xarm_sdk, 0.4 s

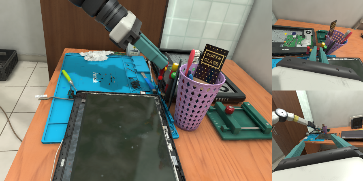R 562 -24 256, 30 95 -7, 95 -30 1, 110. L 802 686 122, 68 44 -58, 54 -84 0, 11. Camera 1041 243 343, -48 69 -54, 77 63 12
right.set_servo_cartesian([561.7, -23.7, 256.3, 175.2, -85.9, 77.1])
right.set_gripper_position(850)
left.set_servo_cartesian([801.7, 685.7, 122.0, -179.6, -54.4, 32.2])
left.set_gripper_position(84)

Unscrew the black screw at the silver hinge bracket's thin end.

right.set_servo_cartesian([562.2, -23.3, 255.9, 175.0, -85.9, 77.4])
left.set_servo_cartesian([800.6, 687.3, 125.0, -180.0, -54.8, 17.9])
left.set_gripper_position(0)
